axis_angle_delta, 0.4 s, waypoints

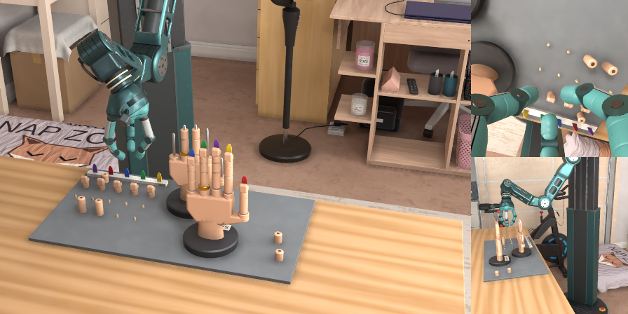R 416 -308 1024, 0 0 -100, -82 -57 0, 28, tips 0 -22 153, 19 11 153, -19 11 152. Base. Camera 1778 -823 1792, -76 44 -48, 50 87 1

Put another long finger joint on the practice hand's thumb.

position: -2.9 -7.7 -9.3; rotation: 0.06 0.05 1.00 5.9; gripper: 2.7; index: 0.0 0.0 0.0; middle: 0.0 -0.1 0.0
base: 0.0 0.0 0.0
